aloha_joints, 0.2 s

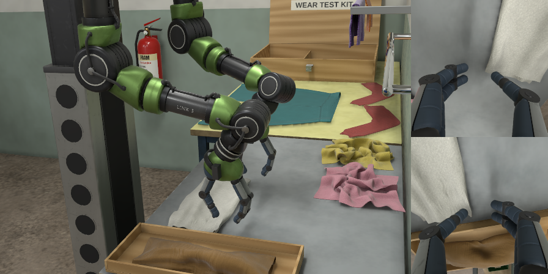R joints -2 -9 87 5 -115 8, 321 -206 852, 4 0 -100, 99 -10 4, 40, tips 0 -29 145, 12 28 147, -12 28 146. L joints -28 -3 81 21 -109 34, 323 52 853, 4 0 -100, -100 -9 -4, 40, tips 0 29 146, 12 -28 147, -12 -28 147. Torso joints 824. Base. Camera 628 -1185 1405, -32 89 -34, 95 32 -5
[-0.492, -0.052, 1.406, 0.366, -1.905, 0.601, 0.31, 0.000, 0.029, 0.146, 0.012, -0.028, 0.147, -0.012, -0.028, 0.147, -0.027, -0.164, 1.515, 0.090, -2.004, 0.140, 0.32, 0.000, -0.029, 0.145, 0.012, 0.028, 0.147, -0.012, 0.028, 0.146, 0.824, 0.000, 0.000, 0.000]

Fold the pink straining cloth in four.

[-0.415, -0.084, 1.483, 0.419, -1.869, 0.723, 0.32, 0.000, 0.029, 0.146, 0.012, -0.028, 0.147, -0.012, -0.028, 0.147, -0.020, -0.176, 1.573, 0.224, -1.973, 0.337, 0.32, 0.000, -0.029, 0.145, 0.012, 0.028, 0.147, -0.012, 0.028, 0.146, 0.824, 0.000, 0.000, 0.000]
